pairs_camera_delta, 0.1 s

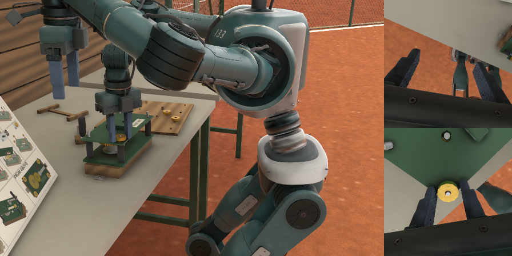R -190 19 1197, -2 93 36, 78 -21 58, 36. L -245 -81 888, -2 94 35, 6 -35 93, 80. Base. Camera 559, 2 -94 -35

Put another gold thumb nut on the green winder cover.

R: position x=+1 y=-3 z=-1 rotation rx=+0.0 ry=-0.1 rz=+0.1 grip=+8 | L: position x=+0 y=+0 z=+0 | base forward=+0 left=+0 turn_left=+0.0
